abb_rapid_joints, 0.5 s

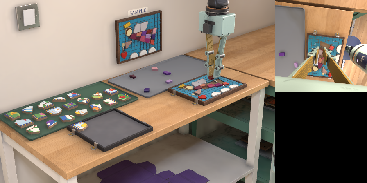R joints 12 20 132 1 28 77, 542 -107 59, 0 1 -100, -100 0 0, 19. Torso joints 28. Camera -598 1236 723, 71 -58 -39, -64 -76 -2
MoveAbsJ [12.2,19.9,132.2,1.4,28.0,76.6], vmax, fine, tool0;
g_MoveTo 18.8;
Set_torso [28.2];

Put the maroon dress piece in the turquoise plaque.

MoveAbsJ [12.3,20.6,132.5,0.0,27.1,80.2], vmax, fine, tool0;
g_MoveTo 15.2;
